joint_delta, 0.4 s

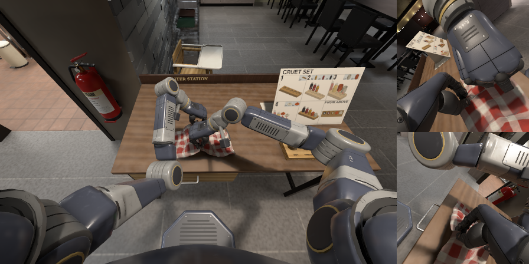R joints 35 67 -90 97 84 -59 -29, 419 -2 915, 0 -1 -100, 7 100 -1, 0, tips 15 34 125, 25 47 125, 7 49 126, -10 43 55, -22 42 51. L joints -28 46 28 69 17 -104 -74, 526 0 914, 0 1 -100, -8 100 1, 0, tips 19 -38 124, 22 -53 126, 8 -51 125, -10 -43 56, -22 -42 51. Torso joints 601. Base. Head 0 54. Camera 107 -1 1452, 58 0 -81, 0 -100 0

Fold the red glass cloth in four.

R498550539521542466526500t505538482i493485493m497483490r500500500l500500500 L498541492518493453532500t501466483i497519491m497515491r500500500l501501500 T499 B500500500
